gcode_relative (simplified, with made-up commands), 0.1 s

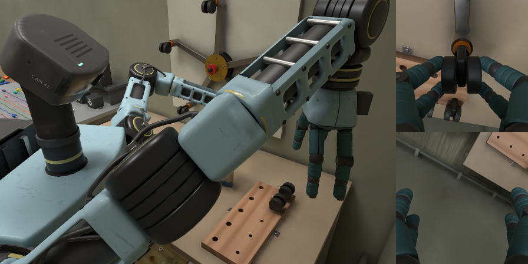R 474 35 459, 0 0 -100, 0 100 0, 112, tips 19 -66 131, 19 66 131, -19 66 131, -19 -66 131. L 341 534 133, 14 -4 -99, 22 98 -1, 36, tips 19 26 130, 19 -27 131, -19 -27 131, -19 26 131. Base. Camera 343 -362 715, -13 88 -46, 99 15 -1

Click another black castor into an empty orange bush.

T2 G91 G1 X-0.1 Y-0.1 Z-0.9 A0.0 B0.0 C0.0 S21.7
T2 M100 (thumb) 0.1 7.2 5.1
T2 M100 (index) 0.0 -9.5 9.7
T2 M100 (middle) 0.0 -8.6 9.6
T2 M100 (ring) 0.0 9.2 9.8
